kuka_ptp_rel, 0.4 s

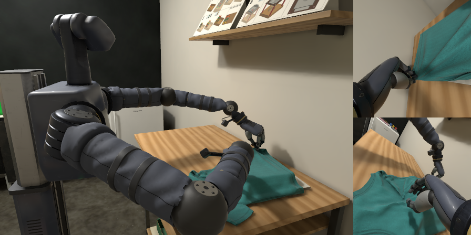R joints 71 45 -82 99 104 -35 -32, 539 -45 884, 9 33 -94, 31 89 34, 19, tips 16 32 123, 21 64 124, 4 68 125, -13 69 122, -28 71 110. L joints 87 23 -99 49 107 -35 -39, 774 148 885, 29 8 -95, -60 79 -12, 0, tips 14 -44 124, 22 -53 127, 3 -44 123, -13 -47 122, -28 -49 109. Torso joints 627. Base. Camera 204 -758 1300, 19 95 -26, 98 -20 -1

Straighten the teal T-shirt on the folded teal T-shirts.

R: PTP_REL {A1 7.08, A2 -1.59, A3 -6.57, A4 2.07, A5 -11.07, A6 2.45, A7 19.70}
R: GRIP(26.3)
R: SET_thumb({thumb_x -0.5, thumb_y -0.7, thumb_z 1.5})
R: SET_index({index_x 0.0, index_y 2.1, index_z 0.7})
R: SET_middle({middle_x 0.0, middle_y -0.8, middle_z 1.3})
L: PTP_REL {A1 0.09, A2 0.01, A3 0.00, A4 0.01, A5 0.01, A6 -0.08, A7 0.03}
SET_torso({t1 -1.0})
